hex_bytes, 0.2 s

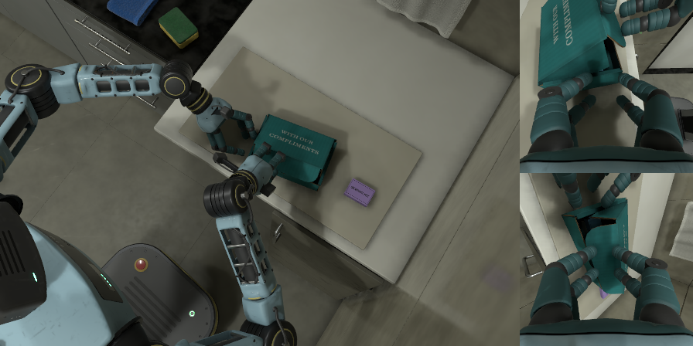R 26 1109 360, 40 72 57, 41 -69 59, 18, tips 19 -20 131, 19 15 129, -19 19 131, -19 -19 131. L -42 1164 426, 63 64 -44, -57 1 -82, 34, tips 18 23 131, 19 -27 131, -19 -24 132, -19 23 131. Base. Camera 2045, 0 96 29, 100 0 0

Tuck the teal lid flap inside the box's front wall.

80480380A800800800C498008008008008128058008008008008008007F97F4800800800800BE280080080080080F7FB800800800800800800800800800
